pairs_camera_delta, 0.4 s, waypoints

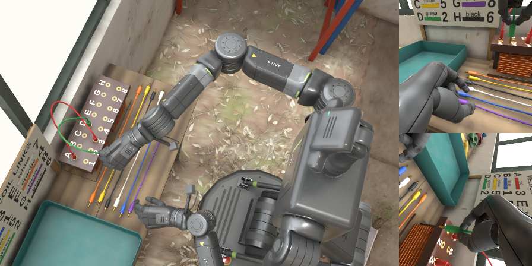R -276 71 1350, -70 2 72, -37 85 -38, 0, tips 15 37 124, 16 54 125, 7 44 67, -10 41 59, -21 41 54. L -177 214 1438, -47 -26 85, 88 -17 43, 10, tips 15 -30 124, 16 -65 126, 7 -44 74, -10 -40 66, -21 -39 59. Base. Camera 1509, 10 -34 -94

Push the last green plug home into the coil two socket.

R: position x=-41 y=-23 z=-2 rotation rx=+5.6 ry=-9.8 rz=+3.0 thumb thumb_x=+0 thumb_y=+4 thumb_z=-1 index index_x=+0 index_y=-4 index_z=-2 middle middle_x=+0 middle_y=+0 middle_z=+0 ring ring_x=+0 ring_y=+0 ring_z=+0 little little_x=+0 little_y=+0 little_z=+0 | L: position x=-15 y=+2 z=-7 rotation rx=-7.4 ry=+4.3 rz=+16.2 grip=-1 thumb thumb_x=+0 thumb_y=-1 thumb_z=+0 index index_x=+0 index_y=+0 index_z=+0 middle middle_x=+0 middle_y=+0 middle_z=+0 ring ring_x=+0 ring_y=+0 ring_z=+0 little little_x=+0 little_y=+0 little_z=+0 | base forward=+0 left=+0 turn_left=+0.0
